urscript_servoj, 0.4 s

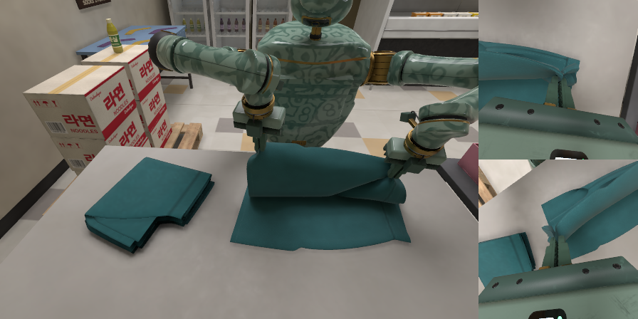R joints 131 38 -105 100 -92 113 -142, 465 -166 1022, -22 7 -97, 29 96 1, 4. L joints 120 40 -106 101 153 -117 86, 464 203 940, -29 6 -96, 20 98 0, 4. Torso joints 223. Base. Camera 956 -178 1387, -76 -7 -65, -8 100 -2
servoj([2.2898, 0.6672, -1.8296, 1.7436, -1.6089, 1.9733, -2.4697]) # right
rq_move(247) # right
servoj([2.0995, 0.7009, -1.8423, 1.7694, 2.6747, -2.0350, 1.5023]) # left
rq_move(246) # left
set_torso([0.223])
set_base([0.000, 0.000, 0.0000])

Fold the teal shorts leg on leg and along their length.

servoj([2.3841, 0.7259, -1.7527, 1.9626, -1.5179, 1.9729, -2.2672]) # right
rq_move(255) # right
servoj([2.1565, 0.8069, -1.8238, 1.9776, 2.6393, -1.9882, 1.5736]) # left
rq_move(252) # left
